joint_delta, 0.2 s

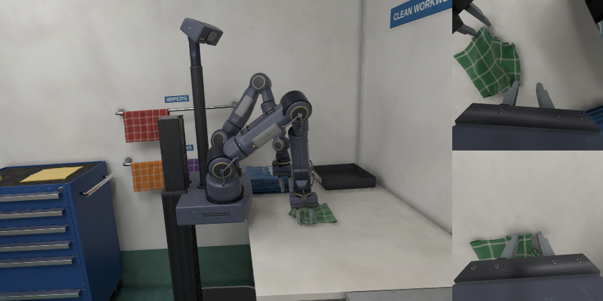R joints -1 53 6 118 -73 23 -11, 394 -117 822, 6 7 -100, -100 7 -6, 39. L joints -28 41 -13 127 -18 13 84, 355 77 892, 7 -14 -99, -76 63 -15, 36. Torso joints 578. Base. Camera 119 -1312 1420, -3 97 -22, 100 2 -7

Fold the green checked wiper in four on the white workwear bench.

R498504496499495496505500 B500500500
